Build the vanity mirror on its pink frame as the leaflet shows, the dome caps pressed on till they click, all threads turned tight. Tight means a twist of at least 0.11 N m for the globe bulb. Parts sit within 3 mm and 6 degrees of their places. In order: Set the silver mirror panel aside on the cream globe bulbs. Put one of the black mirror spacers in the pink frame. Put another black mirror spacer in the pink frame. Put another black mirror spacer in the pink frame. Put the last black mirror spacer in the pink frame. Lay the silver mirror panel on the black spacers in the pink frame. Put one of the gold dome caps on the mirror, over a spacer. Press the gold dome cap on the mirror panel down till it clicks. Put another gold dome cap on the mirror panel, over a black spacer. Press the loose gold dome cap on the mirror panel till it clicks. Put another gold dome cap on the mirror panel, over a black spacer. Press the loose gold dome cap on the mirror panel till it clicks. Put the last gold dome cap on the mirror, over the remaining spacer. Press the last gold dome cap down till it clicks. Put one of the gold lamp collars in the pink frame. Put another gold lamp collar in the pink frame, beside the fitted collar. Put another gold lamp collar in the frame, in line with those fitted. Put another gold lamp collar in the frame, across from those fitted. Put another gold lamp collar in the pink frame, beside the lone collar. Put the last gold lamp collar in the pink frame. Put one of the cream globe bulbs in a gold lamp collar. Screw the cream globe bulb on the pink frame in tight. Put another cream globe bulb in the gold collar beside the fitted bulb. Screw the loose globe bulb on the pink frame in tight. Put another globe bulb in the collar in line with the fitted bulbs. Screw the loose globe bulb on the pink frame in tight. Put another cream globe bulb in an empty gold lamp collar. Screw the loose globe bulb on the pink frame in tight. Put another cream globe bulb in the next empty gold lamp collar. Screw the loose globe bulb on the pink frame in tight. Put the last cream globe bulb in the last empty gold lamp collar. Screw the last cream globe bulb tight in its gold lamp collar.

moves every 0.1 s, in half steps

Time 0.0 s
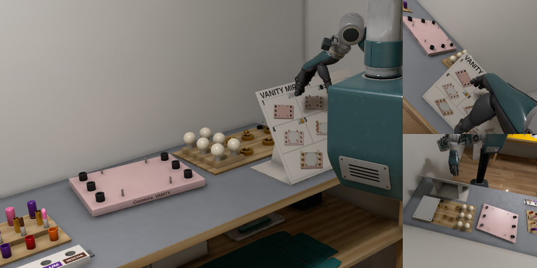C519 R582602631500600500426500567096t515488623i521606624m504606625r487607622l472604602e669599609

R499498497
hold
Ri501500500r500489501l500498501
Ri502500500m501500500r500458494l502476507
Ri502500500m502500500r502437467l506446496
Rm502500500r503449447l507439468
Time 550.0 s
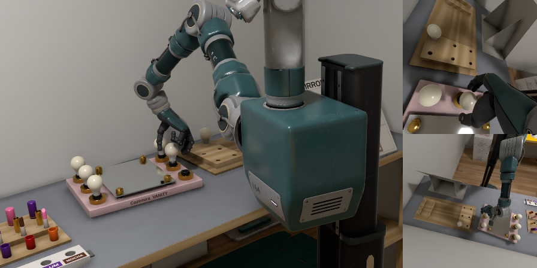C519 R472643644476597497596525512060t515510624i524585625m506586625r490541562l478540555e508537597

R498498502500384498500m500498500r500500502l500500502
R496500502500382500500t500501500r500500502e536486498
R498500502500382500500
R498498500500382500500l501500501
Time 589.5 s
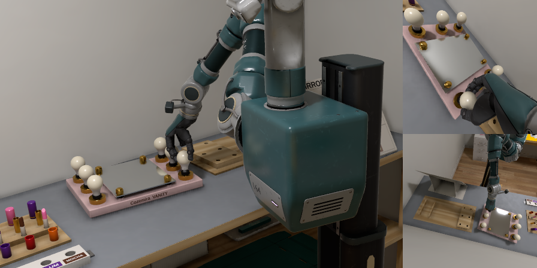C519 R482642624518597483429525566036t515521624i524571626m506573626r490543556l478542551e541529590

R504502498500540500500
hold
hold
hold
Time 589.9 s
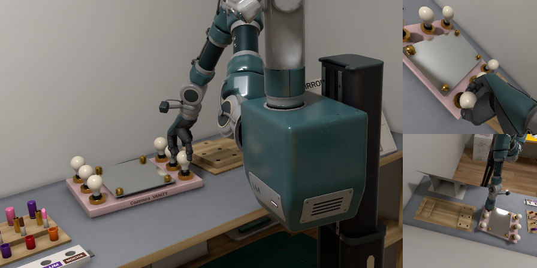C519 R482642624516597481437525573036t515521624i524571626m506573626r490543556l478542551e531523586

R502500500t501512498i499494499m500493498
R500498500t500502500i500499500m500499500
R500498500500498500500t500499500i500501500m500501500
R500498500500494500500t500499500i500502500m500502500
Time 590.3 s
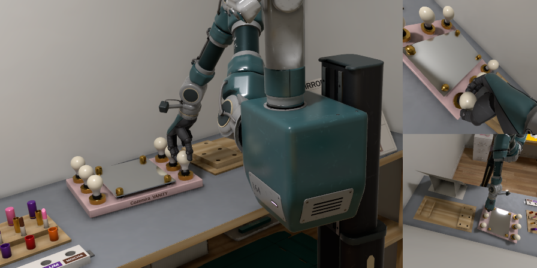C519 R482642624516597481436525572040t516518625i524572626m506574626r490543556l478542551e531524587

R500498498504482502500t500499500i500502500m500502500
R500498496506472505500t499498500i500503500m500503500
R501500494505466507500t499494500i500509500m500507500r500499502l500499502e553528515
R502500496505468509500t499491500i500510500m500508500r500499504l501498503
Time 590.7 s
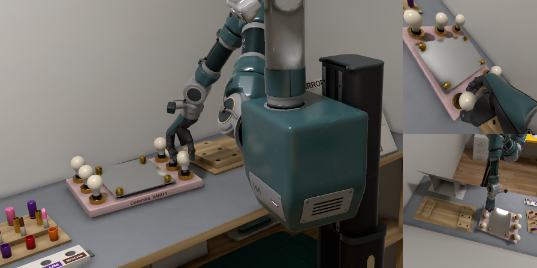C519 R482642624516598487422521559050t515514625i524578626m506579626r490542557l478541552e540527588

R502500496505470509500t500494500r501497505l501498506e557536516
R501500494503470506500i500503499r500499506l500499503e539526512
R501498494503470506500l500500502e510510505
R498498496503470506500t500501500r500501503l500500502e498502502
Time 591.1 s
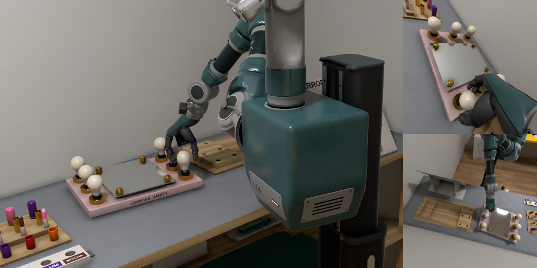C519 R482642624513599491412516545059t515509625i524583625m506583626r490540563l478540556e547531590

R498498498505470509500m501500500r500500502e498502504
R498500498505460511500r500500502e513518511
R498502500503448512500r500500502l501500502e540544520
R498500500501458510500
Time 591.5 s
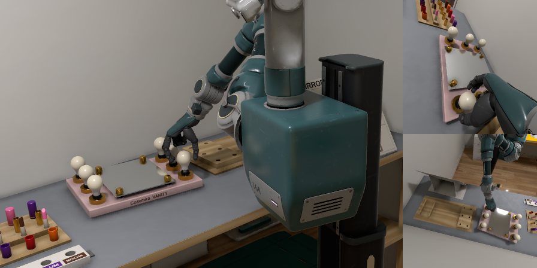C519 R482642624507600497401507515058t515510625i524583625m507583626r490540566l478539559e551534591

R500500500
hold
hold
hold
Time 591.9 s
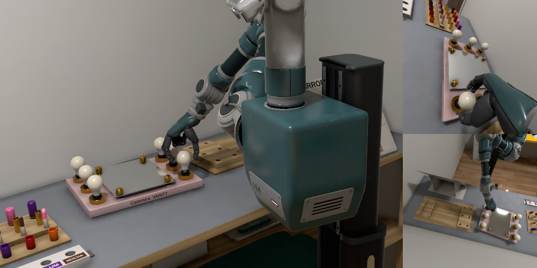C519 R482642624506600498401506511058t515510625i524583625m507583626r490541566l479539559e554537592

hold
R500496498
R498484496e494486503
R498466496e494468503
R498454498e496458504
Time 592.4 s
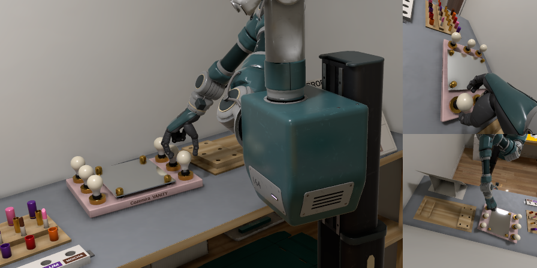C519 R482638624506600498401506512058t515510625i524583625m507583626r490541566l479539559e553533591

R500450498e498458502
R500454498e498460504
R500466498e495468508
Re495486510
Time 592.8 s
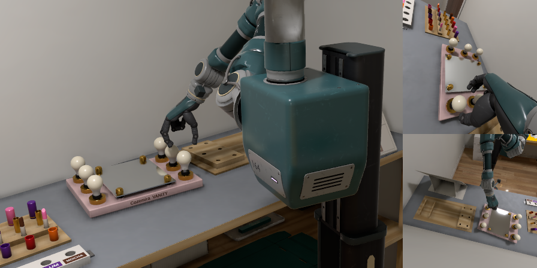C519 R482630624506600498401506512058t515510625i524583625m507583626r490541566l479539559e553525591

R498498498
hold
hold
hold
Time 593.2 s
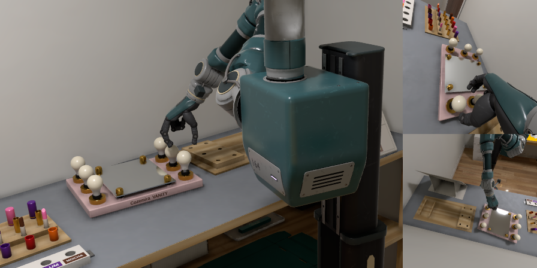C519 R482630624506600498401506512058t515510625i524583625m507583626r490541566l479539559e553524592

hold
hold
R496498498 B501501498
R492498497500498500500 B501501497
R488498495 B501502495
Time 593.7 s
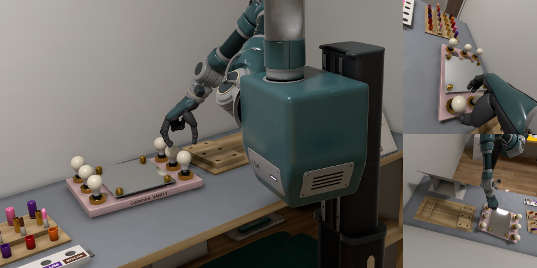C519 R482630624506600498401506511058t515510625i524583625m507583626r490541566l479539559e553524592

R486500495500496500500 B501502494
R484500495 B501503491
R482498494500496500500 B501504490
R478498494500496500500 B502504488
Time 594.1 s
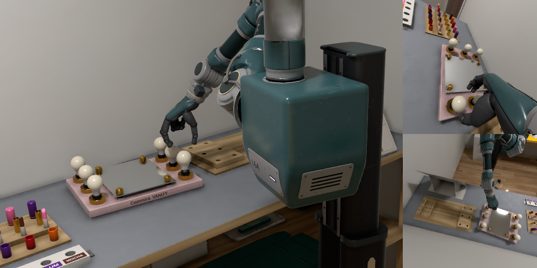C519 R482630624506600497401507511058t515510625i524583625m507583626r490541566l479539559e553524592

R476498494502494500500 B502505487
R472500494502494500500 B502505486
R470500494500494500500 B502506485
R468498495500494500500 B503506483
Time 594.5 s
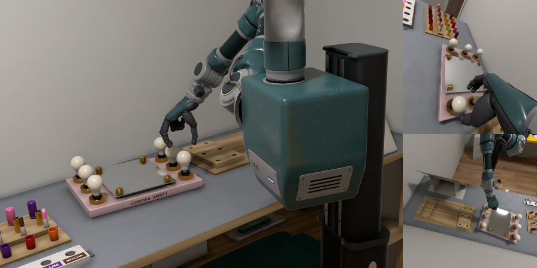C519 R482630624506600498401507511058t515510625i524583625m507583626r490541566l479539559e553525591

R468498495500494500500 B503506482
R464500491500492500500 B503507481
R462500492500492500500 B503507480
R462498492500492500500 B503508478
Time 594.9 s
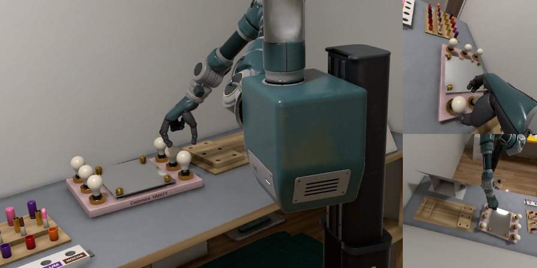C519 R482630624506600498401507511058t515510625i524583625m507583626r490541566l479539559e554526591

R460498491500492500500 B503508477
R458498492500490500500 B504509477
R455498490500490500500e465508516 B504509476
R455498491502490500500e463506517 B504509475
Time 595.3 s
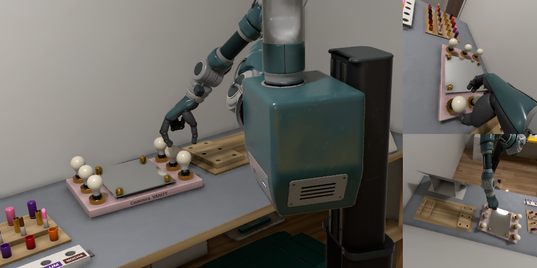C519 R482630624507600497401507511058t515510625i524583625m507583626r490541566l479539559e554527589

R455500490500490500500e465508517 B504509475
R455498493500490500500 B504509475
R453500492500490500500 B504509474
R452498491500490502500 B504509473
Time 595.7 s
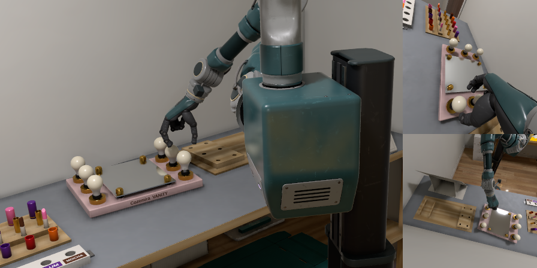C519 R482630624507600497401507511058t515510625i524583625m507583626r490541566l479539559e554528588

R454498491500490502500 B504509473
R454498492500490500500 B504509474
R453500491502490500500 B504510474
R453500492500490500500 B504510474
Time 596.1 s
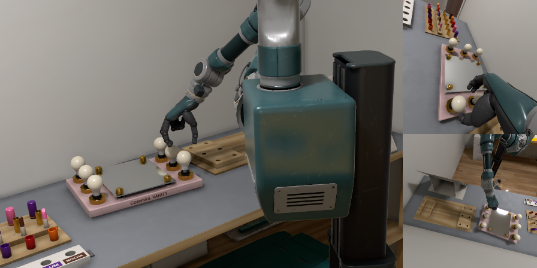C519 R482630624507600498401507512058t515510625i524583625m507583626r490541566l479539559e555530587

R455498490500490500500e467512516 B504510474
R454498491500490500500e467512517 B504509474
R454498492501490502500e469514517 B504509475
R456498492501490502500 B504508476
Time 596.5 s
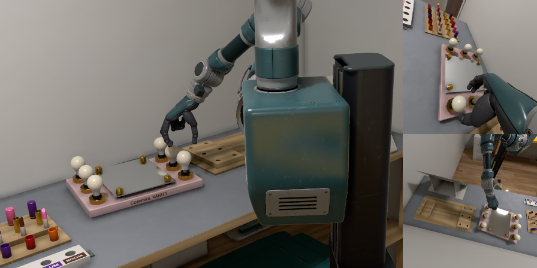C519 R482630624506600497401507512058t515510625i524583625m507583626r490541566l479539559e556531586

R460498492500490500500 B504508477
R461498490500490500500 B503508477
R461498493500492500500 B503508477
R463498492503492501500 B503508478
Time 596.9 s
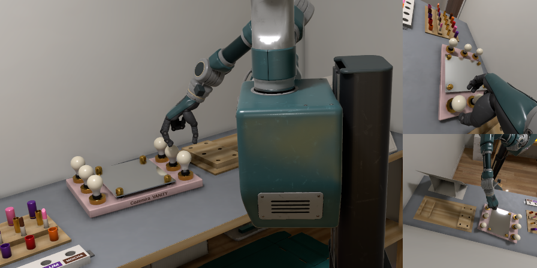C519 R482630624507600498401507512058t515510625i524583625m507583626r490541566l479539559e557533584

R465498492500492500500 B503507480
R467498492500492500500 B503507482
R469500494500494500500 B503506483
R473500494501494502500 B503506483
